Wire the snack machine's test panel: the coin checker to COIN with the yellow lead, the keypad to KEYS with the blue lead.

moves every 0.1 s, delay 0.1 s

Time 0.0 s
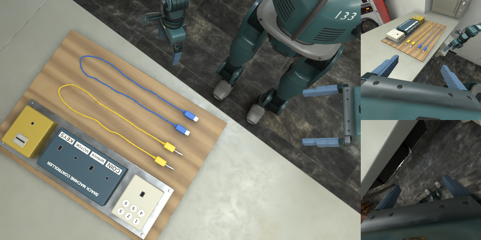C580 R493765360488595472461522589110e481687444 L572691290414552504514517598110e657725269

hold
R495495504500499500500e501473498
R486486512499498501500e509441496
R480478518499497501500e519426497
R479472518499497501500
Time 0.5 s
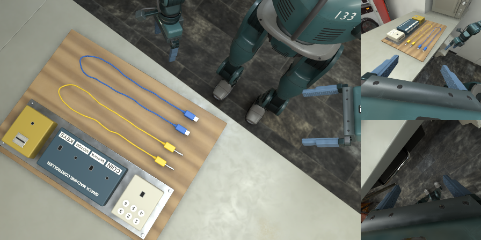C580 R489761363488595471459522589110e483675443 L572691290414552504514517598110e657725269

R480467515499497501500
R482463511499497501500
R486460506499497501500
R491459500499497501500
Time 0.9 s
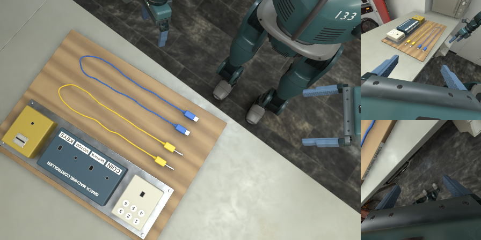C580 R481747369487594468456523587110e495650443 L572691290414552504514517598110e657725269

R496460496499497501500
R499462493499497500500
R501471493499498500500
R501487496
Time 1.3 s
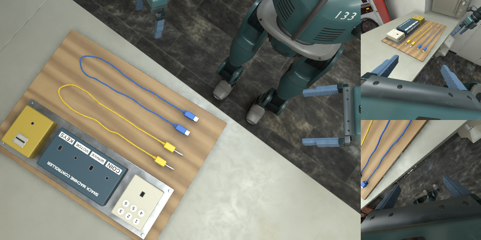C580 R479730367488593466452524584110e505646450 L572691290414552504514517598110e657725269

R500497499
hold
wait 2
R499501498499499501500
R497501497
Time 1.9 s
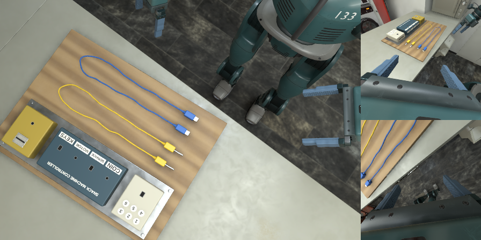C580 R479728367488593466452524584110e506646451 L572691290414552504514517598110e657725269

R495500496498499502500e496506502
R492499493497499504500e494511504
R489499491496498505500e491515505
R487499488495498505500e489518505
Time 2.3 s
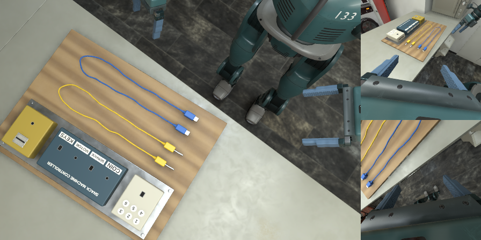C580 R477728365485592463449525582110e504648451 L572691290414552504514517598110e657725269

R486499485493497506500e488520505
R485498482492497508500e487524505
R484496479491497509500e485527503
R483494476490497510500e484530502
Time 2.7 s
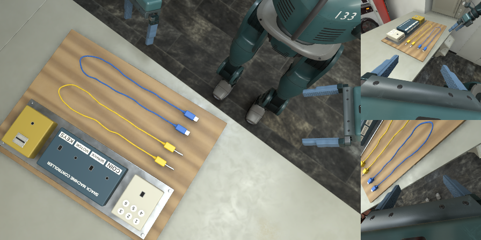C580 R472727359479586454443527578110e499657453 L572691290414552504514517598110e657725269

R482492472489497510500e482532499
R483490469488497511500e481536495
R483486465486497512500e481538492
R485482462485497513500e481538489
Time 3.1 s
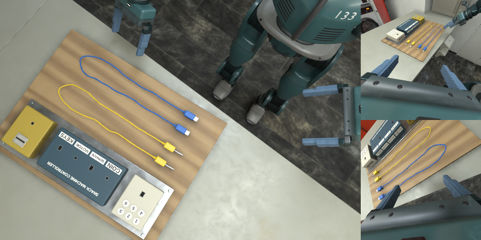C580 R464724347469574440435530570110e491671453 L572691290414552504514517598110e657725269

R487478459483497513500e481538484
R490473457481497513500
R493468456480496513500
R496461455478496513500
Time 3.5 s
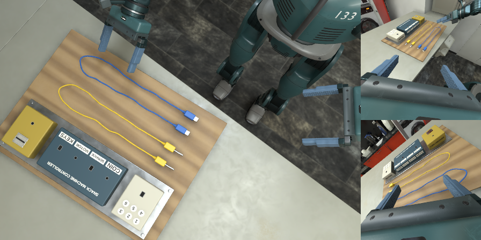C580 R459715330461550423426533559110e483687447 L572691290414552504514517598110e657725269

R501456456476494512500e486529474
R507452459475492512500e489525474
R514451462475488512500e491521474
R520455466477485511500e492516475
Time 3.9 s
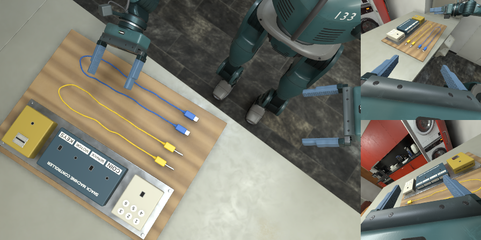C580 R460697311463514408416536539110e477700436 L572691290415552504514517598110e657725269

R527460470480482512500e493513475
R534469473484479512500e494511476
R539480477489477512500e495508477
R542492480495476513500
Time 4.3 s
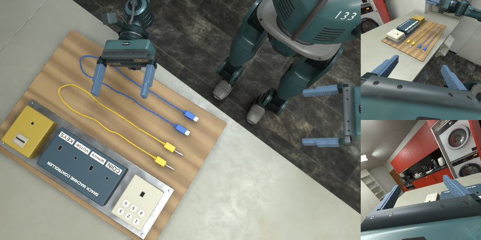C580 R471680298489482402404529506110e474706425 L572691290414552504514517598110e657725269

R542504483500476514500e496505478
R540515485505477514500e497506478
R535525486510480513500e497503479
R530531488513483513500e497499480
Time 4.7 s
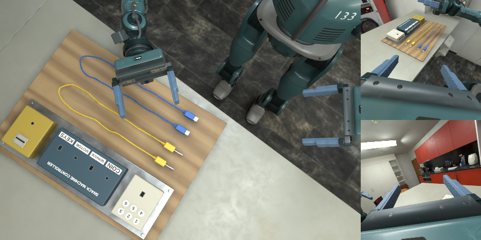C580 R488680291527482405405510471110e473708415 L572691290414552504514517598110e657725269

R524535491515485513500e498499481
R517538493517488513500e499500482
R510539495518491512500e499499483
R505537496518494511500e499498485
